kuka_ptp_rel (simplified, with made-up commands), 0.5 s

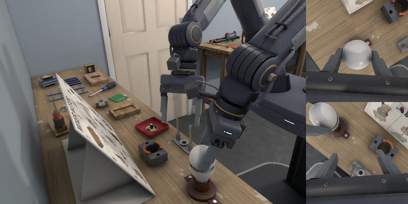R joints -32 47 -15 81 4 41 148, 571 23 140, 24 28 -93, 76 -65 0, 80. L joints -25 42 -30 92 16 34 139, 578 145 110, 31 -18 -93, -51 -86 -1, 58. Torso joints 435. Camera 821 484 449, -32 -84 -43, -92 39 -7

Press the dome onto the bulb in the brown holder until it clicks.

R: PTP_REL {A1 0.30, A2 -0.29, A3 -0.28, A4 0.08, A5 0.02, A6 0.48, A7 -0.16}
L: PTP_REL {A1 2.36, A2 2.35, A3 1.71, A4 0.80, A5 1.41, A6 -3.38, A7 -1.97}
L: GRIP(52.0)
